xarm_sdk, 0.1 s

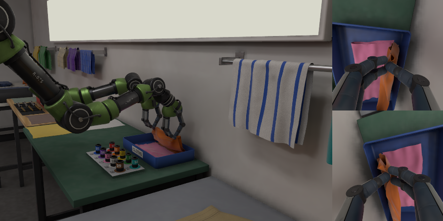R 742 -164 105, 13 -2 -99, -98 12 -13, 0, tips 0 -4 142, 12 9 145, -12 12 144. L 741 19 105, 14 0 -99, 99 0 14, 0, tips 0 5 143, 12 -8 145, -12 -7 145. Base. Camera 27 -1212 487, 53 82 -21, 84 -54 0
right.set_servo_cartesian([741.8, -163.9, 105.1, -172.3, 0.0, -96.8])
right.set_gripper_position(0)
right.move_thumb(0.0, -3.9, 142.5)
right.move_index(11.5, 8.9, 145.1)
right.move_middle(-11.5, 12.0, 144.5)
left.set_servo_cartesian([740.7, 19.0, 105.3, 172.1, 0.0, 90.0])
left.set_gripper_position(0)
left.move_thumb(0.0, 4.6, 142.6)
left.move_index(11.5, -8.2, 144.5)
left.move_middle(-11.5, -6.8, 145.0)
base.move(0.0, 0.0, 0.0)

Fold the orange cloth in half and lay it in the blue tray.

right.set_servo_cartesian([751.0, -163.8, 123.1, -170.9, 0.2, -96.8])
right.move_thumb(0.0, 1.4, 139.7)
right.move_index(11.5, 1.3, 142.1)
right.move_middle(-11.5, 8.6, 143.3)
left.set_servo_cartesian([750.0, 19.1, 123.3, 170.8, 0.0, 90.0])
left.move_thumb(0.0, -1.0, 139.8)
left.move_index(11.5, -3.2, 142.6)
left.move_middle(-11.5, -1.8, 142.5)
